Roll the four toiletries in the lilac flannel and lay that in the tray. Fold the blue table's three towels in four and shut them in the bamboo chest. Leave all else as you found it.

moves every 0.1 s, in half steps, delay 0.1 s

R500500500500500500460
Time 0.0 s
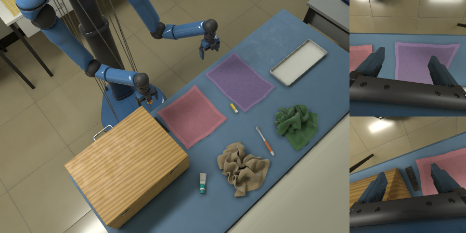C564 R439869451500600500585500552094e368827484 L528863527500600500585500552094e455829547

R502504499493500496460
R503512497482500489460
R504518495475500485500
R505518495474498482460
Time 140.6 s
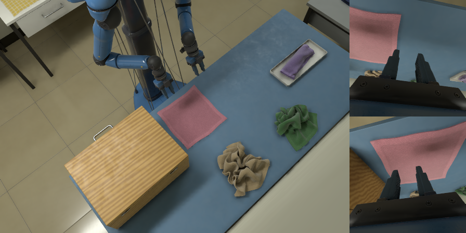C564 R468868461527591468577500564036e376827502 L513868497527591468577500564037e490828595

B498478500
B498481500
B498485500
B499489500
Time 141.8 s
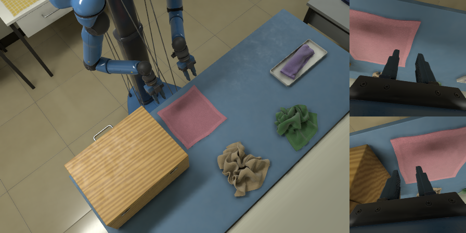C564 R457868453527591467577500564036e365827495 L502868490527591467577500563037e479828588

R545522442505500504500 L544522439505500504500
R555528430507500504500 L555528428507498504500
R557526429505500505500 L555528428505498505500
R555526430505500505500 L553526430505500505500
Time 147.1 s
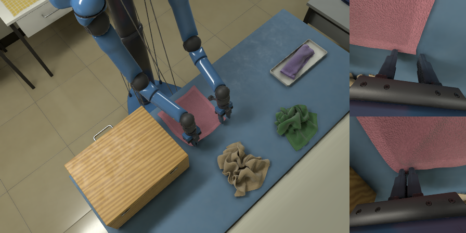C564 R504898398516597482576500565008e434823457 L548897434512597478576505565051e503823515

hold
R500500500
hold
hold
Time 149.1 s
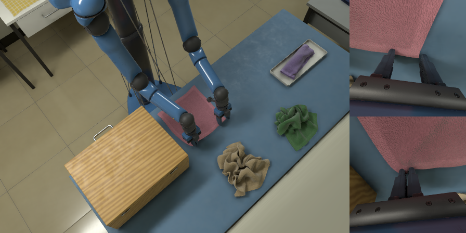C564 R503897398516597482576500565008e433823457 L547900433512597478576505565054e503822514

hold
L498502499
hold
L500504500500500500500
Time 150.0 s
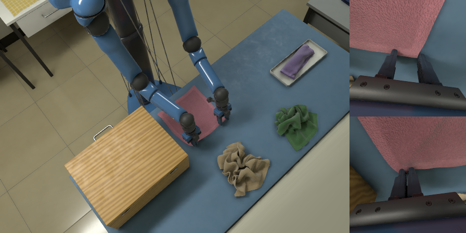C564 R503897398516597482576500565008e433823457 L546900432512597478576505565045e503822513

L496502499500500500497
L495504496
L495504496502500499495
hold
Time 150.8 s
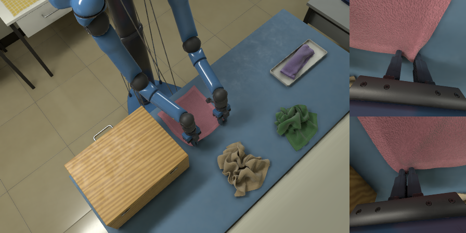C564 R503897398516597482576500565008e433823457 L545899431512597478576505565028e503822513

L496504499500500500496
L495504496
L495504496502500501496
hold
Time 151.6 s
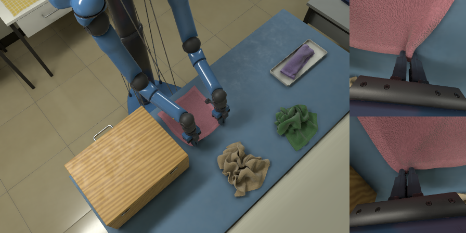C564 R503897398516597482576500565008e433823457 L543899430511597478576506565012e502821512

L496504499
L495504496
hold
L496504499501500498490
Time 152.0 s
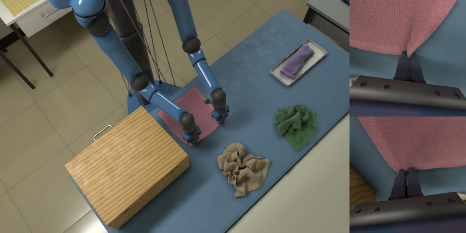C564 R503897398516597482576500565008e433823457 L543899429512597478576506565006e502821511

hold
hold
hold
R490474512497500497500 L490478514499500498500
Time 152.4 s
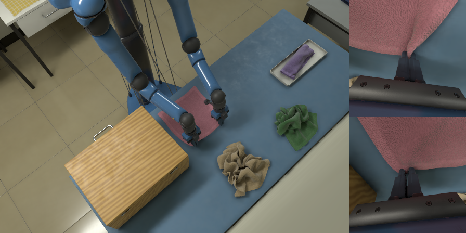C564 R503897398516597482576500565008e433823457 L542899429512597478576505565004e502821511

R480448526493500494500 L478452527495500495500
R471438536491500493500 L471438536493500494500
R468440541493500494500 L468438541494500492500
R466446547493500494500 L465444544494500492500
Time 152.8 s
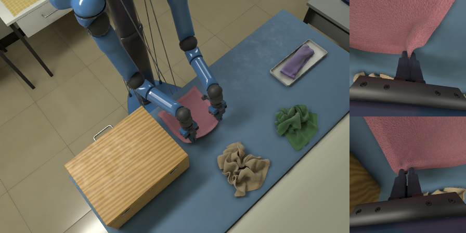C564 R500889402519596478576500565008e425828464 L539891434515596475576505565004e497827521

R464454548493500494500 L464450548494500492500
R461462550493500494500 L461458550494500492500
R461468551493500494500 L459466551494500492500
R458476555493500494500 L456472554494500492500
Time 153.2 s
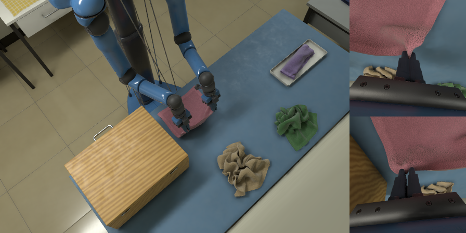C564 R492878413524593473576500565008e413832474 L531880444521593470576503564004e489832535

R455484558491500493500 L455480558493500494500
R455494558491500493500 L455492558493500494500
R457504557493500494500 L457502557494500492500
R458514553493500494500 L458510555494500492500
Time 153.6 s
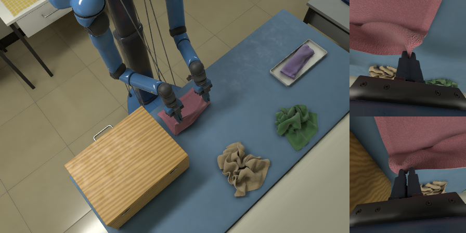C564 R482875425528590467576500565008e398834485 L521876456525590466576503564004e482834552

R458524553493500494500 L458520553494500492500
R461532551493500494500 L461528550494500492500
R464538548493500494500 L464536548494500492500
R465544544493500494500 L467542543493500494500
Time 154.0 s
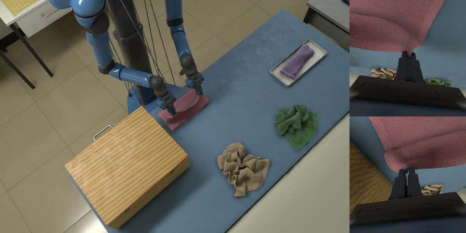C564 R474879437532587463576500565008e382833492 L512880468531587461577501564004e478833569

R468550539493500494500 L468548539493500494500
R472554534493500494500 L471552536496500493500
R477552529493500494500 L477550529496500493500
R487532517 L487532517
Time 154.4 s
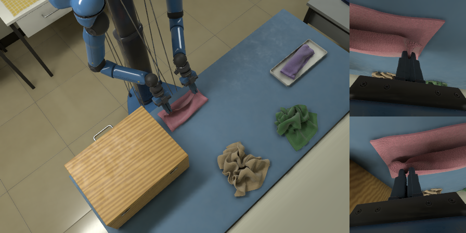C564 R467890446536583458576500565008e370829494 L506890477536583457576500565004e480830581

hold
R500500500 L500502500500500500500
hold
hold
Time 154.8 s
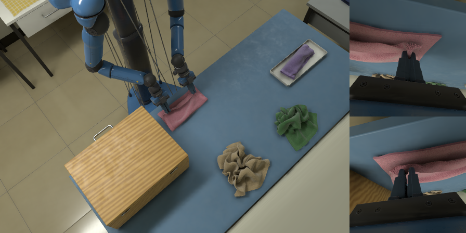C564 R465894448537582456576500565008e368828493 L504894479537582456576500565004e481829583

hold
hold
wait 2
R499500504 L505496495
R496502507 L511492491
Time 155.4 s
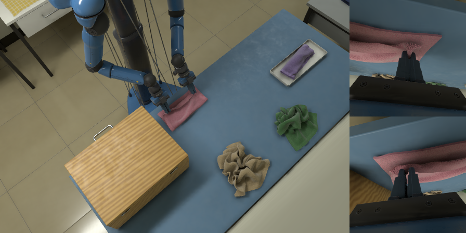C564 R465894448537582457576500565008e368829493 L504894479537582456576500564004e481829583

R493502509 L512492487
R493500509 L510494486
R494500507 L510498488
R494500507 L510502492
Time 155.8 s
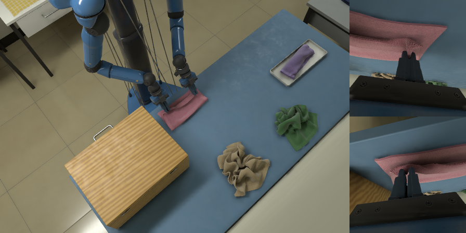C564 R464894450537582457576500565008e366828492 L506893476537582456576500564004e480830581

R493500509 L510504492
R494500507 L508504492
R497500503
R499500502 L501500498
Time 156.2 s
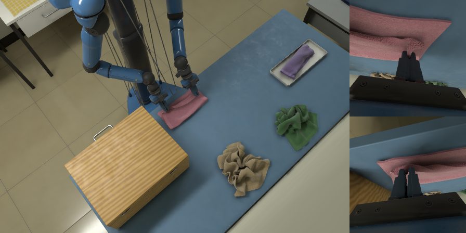C564 R463895451537582457576500565008e365827491 L508894474537582456576500565004e479831579

hold
hold
R495498496500500500518 L505498505500500500522
R491496493500500500528 L510496509500500500534
R491496493 L509496511
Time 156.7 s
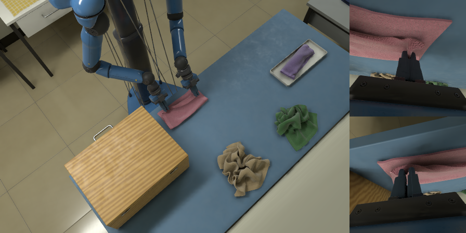C564 R462895451537582457576500565008e364827492 L509894475537582456576500565004e479831579

R489496495500502500535 L509496511500500500537
R489498495 L509496511
R489496495 L508496510
R489490501 L499492518
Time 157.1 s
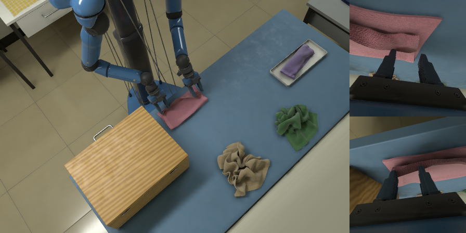C564 R460894450537582456576500564046e363827493 L511893477537582456576500564050e477830581

R487484511 L489486524
R483480516 L484482527
R484480514 L482480526
R489472511507500506500 L478474527507498506500
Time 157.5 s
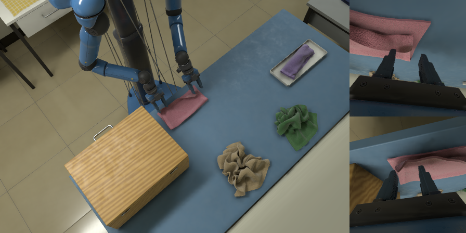C564 R457891452537582456576500564046e359825493 L509890482537582456576500564050e477828586

R491466510513500512500 L476468529515500513500
R493462509517500515500 L476464529519500516500
R494464507517500515500 L476466527517500515500
R496478505510500509500 L485480517510500509500
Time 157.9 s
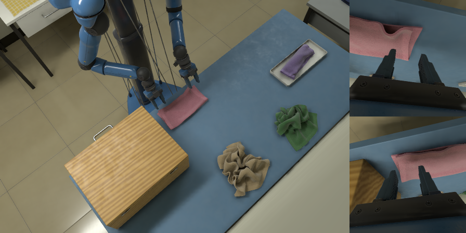C564 R455884454531588463576500564046e359825495 L504883488531588464576500565050e478827589

R499492502 L494494507
hold
hold
hold
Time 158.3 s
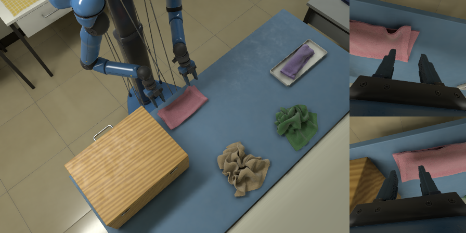C564 R454881455527591467576500565046e361826495 L502881490527591468576500565050e478827589

hold
L502500501
L502500499
hold
hold
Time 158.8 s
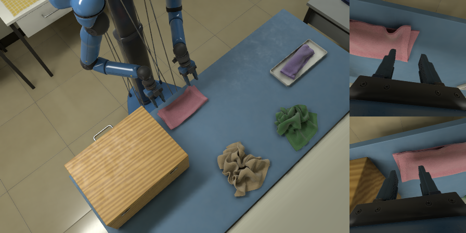C564 R454881455527590467576500564046e361826495 L503881490527591468576500565050e478827589

hold
R509514484512498503500 L499512498503500503487
R515528467523498508500 L495526495509500507475
R518530459526498509500 L496532493510500509500
R519530460525498509500 L496532491510500509462
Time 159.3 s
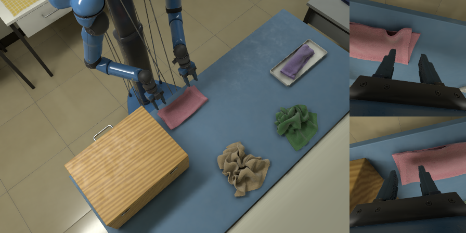C564 R456884451525594475576497565046e368828499 L502884490525592470576500565050e478828586

R518530459524498511500 L496532491510500509500
R517530461524498511500 L494532492510500509468
R516530463525498509500 L493530494510500507500
R514528464523498508500 L493530494509500507500
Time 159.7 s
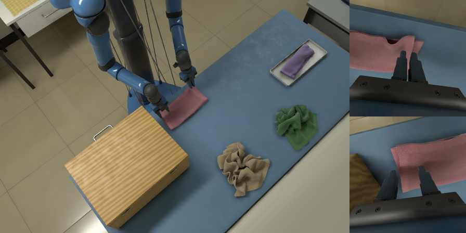C564 R460891442518598494575490565046e386833495 L501891488519596478576500565003e478830580

R508526477515500506500 L497524495
R504526493 L500518500501500502500
R499526502 L499514502
R499522504 L498512501
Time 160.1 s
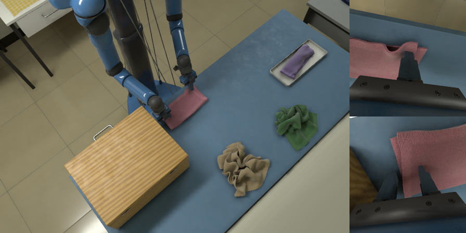C564 R462897437514599506576485564046e395834488 L500897487516597482576500565000e478831576

R499512502 L498508501
R500506500
hold
R500506500500500500500
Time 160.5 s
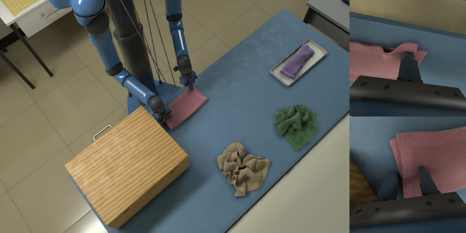C564 R462900437514599505576486564045e395834488 L500898487516597481576500565000e478831576

hold
L502500499
L506500500
L512500503
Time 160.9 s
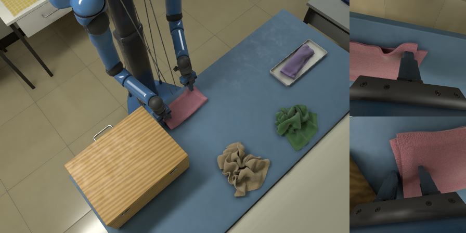C564 R462900437514599505576487564045e395834488 L500898487516597481576500565000e478831576

L515502504
L515502504
L515500504
L515500504
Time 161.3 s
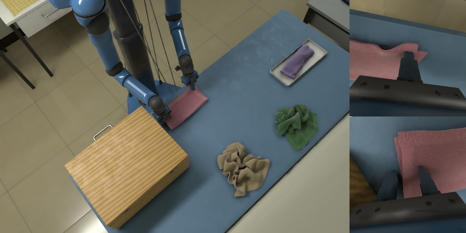C564 R462900437514599505576486564045e395834488 L503898488515597481576500565000e477831576

L513500504
L513498506
L511482505
L514464508500500500515
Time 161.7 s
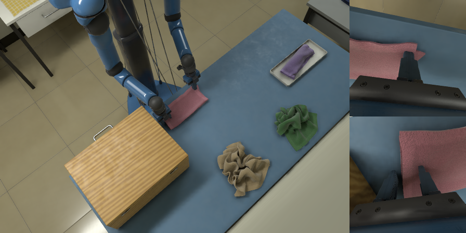C564 R462900437514599505576486564045e395834488 L506898489515597481576500565000e475831576

L537458523
L564458540501500498531
L576458548499500498500
L578458547499500498534
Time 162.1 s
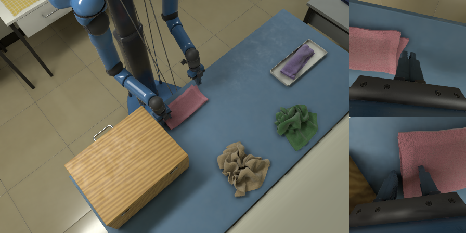C564 R462900437514599505576486564045e395834488 L514890495516597481576500565012e470830577

L580458549
L575462546501500498500
L546476527
hold
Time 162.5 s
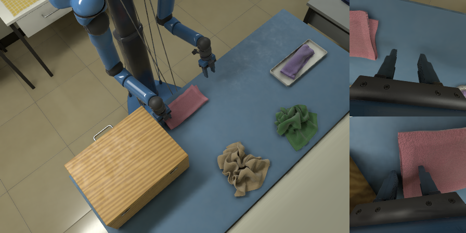C564 R462900437514599505576486564045e395834488 L530881505516597480576501565046e463831571

hold
hold
hold
R500506500501500498496
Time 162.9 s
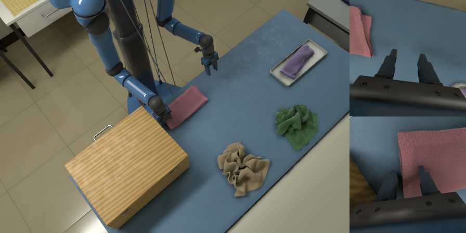C564 R462900437514599505576486564045e395834488 L533879506517597480576500565046e463831570

hold
R500506500500500500492
R501506502
R503504503501500498494
R505504504
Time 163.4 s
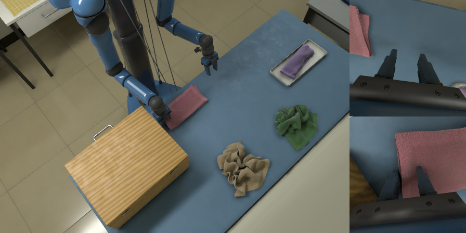C564 R462900437513599505576487564034e395834488 L532880506517597480576500565046e463831570

R505504504501500498493
R505504505
R503504503500500500497
R503504503
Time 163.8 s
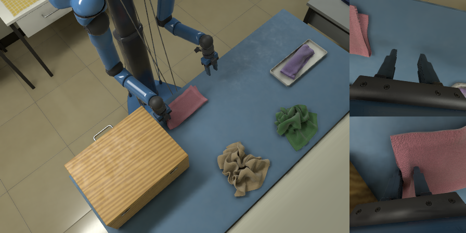C564 R463900438514599505576486564025e395834488 L533880506517597480576500565046e463831570

R503502503500500500495
R503504505
R501504502500500500496
R503504503
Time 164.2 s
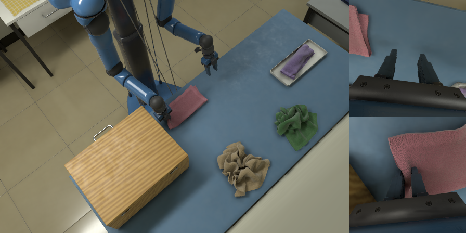C564 R463900439515599505575485564016e395834488 L533880506517597480576500565046e463831570

R501504502499500502494
R503504505
R503504503500500500494
R503504503500500500494
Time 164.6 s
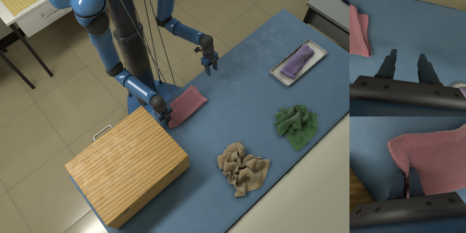C564 R464900439514599505575486564011e395834488 L533880506517597480576500565046e463831570

R501504502498500499495
R503504505498500499495
R503504505499500502495
hold
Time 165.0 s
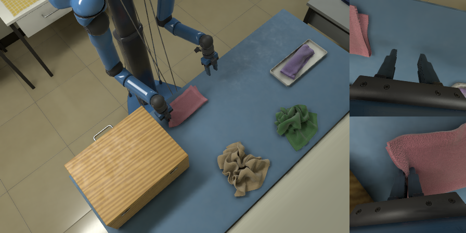C564 R465900440514599505575486564010e395834488 L532880506517597480576500565046e463831570

hold
hold
hold
R510480509495500505500 L518500517
R520458518490500512500 L536500535
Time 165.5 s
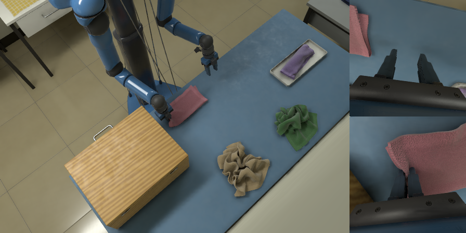C564 R465899440513599504576487564009e395834488 L533880506517597480576500565046e463831570

R525448521487500515500 L543500541
R529448524487500515500 L541500540
R530450527488500513500 L541500540
R533454530488500513500 L541500540
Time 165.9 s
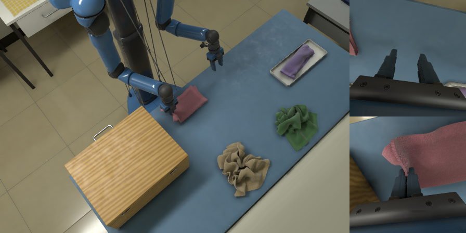C564 R471888445503600495576501565007e398834485 L542880515517597480576500565046e462831565

R535462532488500513500 L539500540
R537468531487500515500 L541500538
R538476533489500516500 L541498538
R540482536489500516500 L541500540
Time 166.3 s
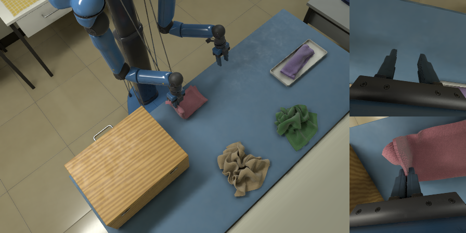C564 R478880452492599486575515564007e406834483 L551880524517597480576500565046e465833559

R540490536488500513500 L541500540
R538498533488500513500 L537498537
R537506533487500515500 L520500524
R537512533487500515500 L506500508
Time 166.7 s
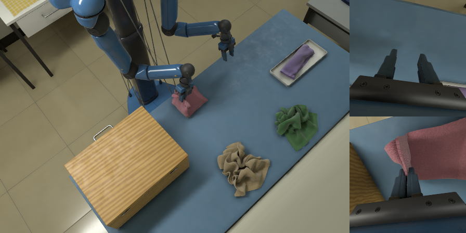C564 R487879459481596477573529562007e418832482 L559879532517597480576500565046e471834555

R535520532488500513500
R533526530488500513500
R530532527488500513500
R529536524488498513500
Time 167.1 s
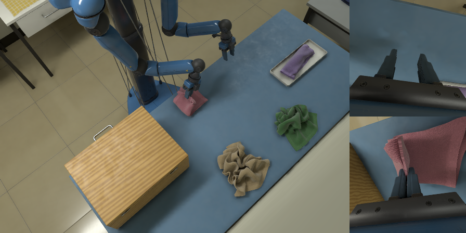C564 R495884466471590468569543558007e431828485 L560880532517597480576500565046e471834555

R525542521490498514500
R522542518490500514500
R511526511
R503508505498500501500
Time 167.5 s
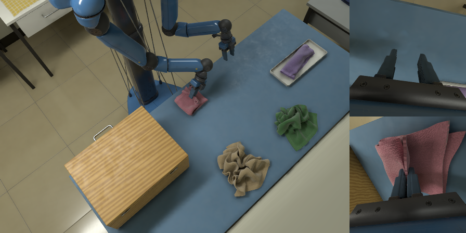C564 R500892471462584461564554554007e445822488 L560880532517597481576500565046e471834555

R498500499
hold
hold
hold
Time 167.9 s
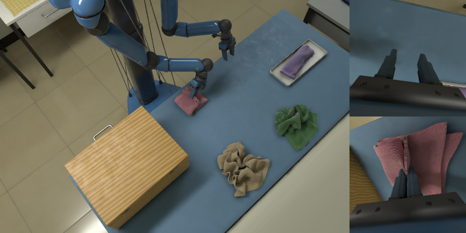C564 R500893471462584461564554554007e446821488 L559880532517597480576500565046e471834555

R508500508502500499500
R517502515503500497500
R522500518504500495500
R520500518505500495500
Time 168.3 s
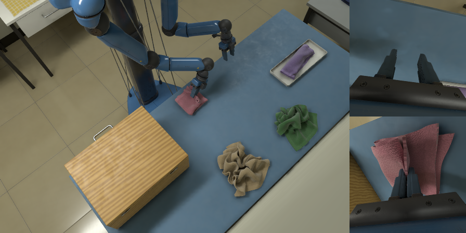C564 R503893473464585462565552555007e447820489 L560880532517597480576500565046e471834555

R520502516505500495500
R520500516505500495523
R511500511503500497500
R503500503
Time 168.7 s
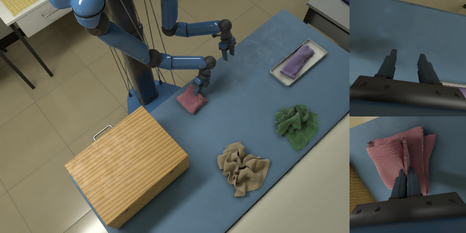C564 R507893476467588466567547557007e450818489 L560880532517597480576500565046e471834555

hold
hold
hold
R500500500500500500503
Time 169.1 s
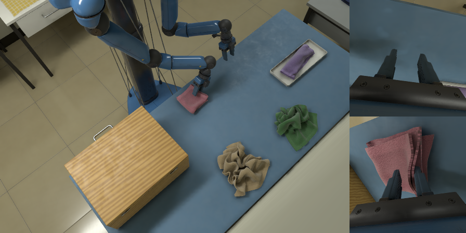C564 R507893476467588466567547557030e450818490 L560880532517597480576500565046e471834555

R499498502
R501496502500500500503
R501496502
R505496504501500498500
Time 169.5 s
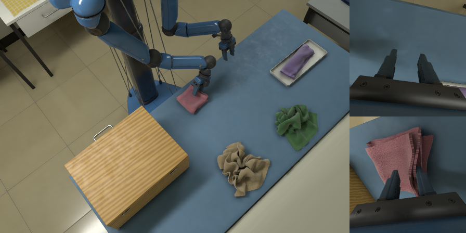C564 R508893477467588466567547557036e450818490 L560880532517597480576500565046e471834555

R513490512507500491500
R522482518513498483500
R523480521514498479500
R525478521514500479503
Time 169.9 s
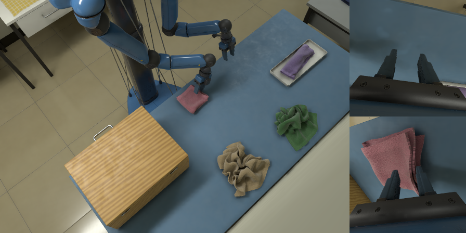C564 R511890479476593471571537560036e448820489 L560880532517597480576500565046e471834555

R519472520515500477500
R512466516514498473504
R508464515514498471500
R509466513514498473500
